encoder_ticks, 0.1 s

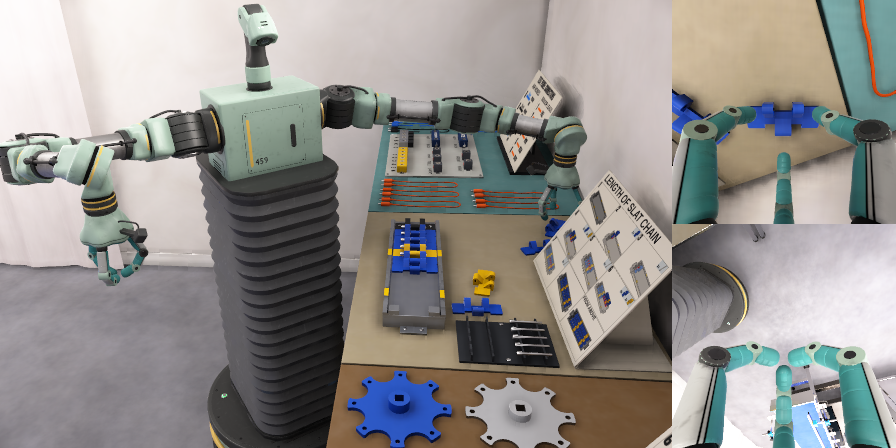R joints 117 79 -105 108 -125 123 -107, 387 -462 213, 0 0 -100, 6 -100 0, 12, tips 0 -14 132, 12 7 132, -12 7 133. L joints 72 68 -76 32 -122 100 81, 405 734 49, 0 0 -100, -85 53 0, 72, tips 0 44 147, 38 -22 146, -38 -22 147. Torso joints 397. Base. Camera 1445 -520 807, -79 41 -45, 47 88 -4
3376,2951,857,3282,631,3449,828,12,0,-14,132,12,7,132,-12,7,133,2870,2823,1179,2417,661,3181,2969,72,0,44,147,38,-22,146,-38,-22,147,397,0,0,2048

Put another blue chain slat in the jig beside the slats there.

3376,2951,857,3283,631,3449,829,12,0,-14,132,12,7,133,-12,7,133,2867,2829,1180,2434,662,3181,2980,72,0,44,147,39,-22,146,-38,-22,147,397,0,0,2048
